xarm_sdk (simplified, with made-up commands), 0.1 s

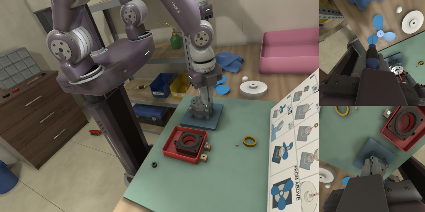R 436 -60 130, 0 1 -100, -72 -69 0, 8. L 352 243 256, 0 0 -100, 77 -63 0, 29. Base. Camera 584 -545 497, -49 66 -57, 87 43 -24
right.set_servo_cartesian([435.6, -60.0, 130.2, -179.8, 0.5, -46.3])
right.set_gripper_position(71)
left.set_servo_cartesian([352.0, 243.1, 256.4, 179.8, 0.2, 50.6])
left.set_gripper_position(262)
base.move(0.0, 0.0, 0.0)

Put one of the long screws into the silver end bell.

right.set_servo_cartesian([435.6, -60.5, 118.4, -179.7, 0.9, -46.1])
right.set_gripper_position(2)
left.set_servo_cartesian([352.4, 242.8, 256.6, 179.8, 0.2, 50.6])
left.set_gripper_position(4)
base.move(0.0, 0.2, 0.0)
